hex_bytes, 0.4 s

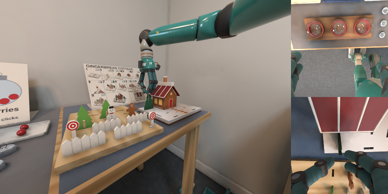R 7 51 470, 0 100 -5, 64 -4 -77, 17, tips 0 -18 145, 12 17 147, -12 16 147. L -416 -129 -56, 0 100 0, 83 0 56, 126, tips 0 75 145, 12 -74 147, -12 -74 147. Base. Head -34 10. Camera 168, 0 18 98, 100 0 0

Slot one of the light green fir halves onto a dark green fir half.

5E377A7F88966A558CDC6800800800800800800800800800800800800800800800000800800800800800800800800800800800800800800
